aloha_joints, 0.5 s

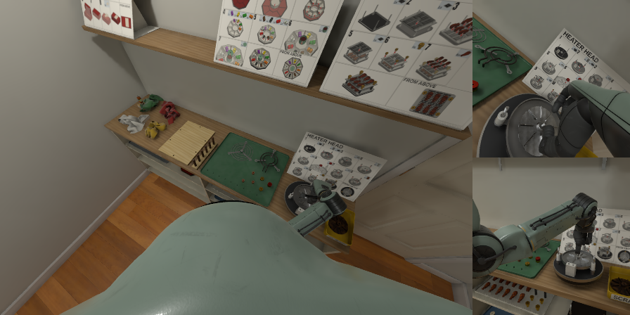R joints 66 8 98 21 -75 -35, 374 -441 984, 1 -1 -100, 86 -52 1, 19, tips 22 30 129, 23 82 131, 8 53 87, -14 48 78. Torso joints 839. Base. Camera 101 -7 1807, 56 -5 -83, -10 -100 0
[1.146, 0.136, 1.712, 0.365, -1.303, -0.604, 0.16, 0.022, 0.030, 0.129, 0.023, 0.082, 0.131, 0.008, 0.053, 0.087, -0.014, 0.048, 0.078, 0.839, 0.000, 0.000, 0.000]

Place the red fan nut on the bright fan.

[1.146, 0.164, 1.807, 0.355, -1.421, -0.558, 0.16, 0.022, 0.030, 0.129, 0.023, 0.082, 0.131, 0.008, 0.053, 0.090, -0.013, 0.048, 0.080, 0.839, 0.000, 0.000, 0.000]
